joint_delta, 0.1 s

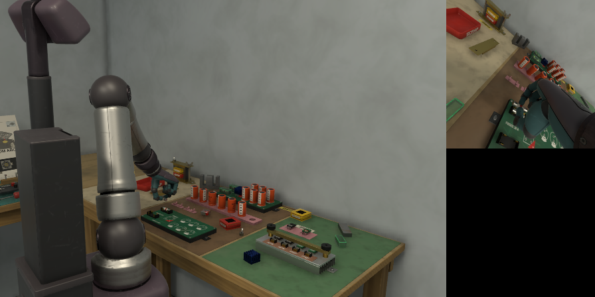R joints -72 21 -19 107 -39 33 76, 392 368 53, 1 0 -100, 99 15 1, 0, tips 18 35 106, 19 54 108, 7 44 64, -10 41 57, -22 41 52. Torso joints 526. Base. Camera -333 -884 574, 60 77 -22, 79 -62 2

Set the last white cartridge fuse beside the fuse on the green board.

R424462474596430490613500t500503498i501495497m500501498r500500500l500500499 B500500500
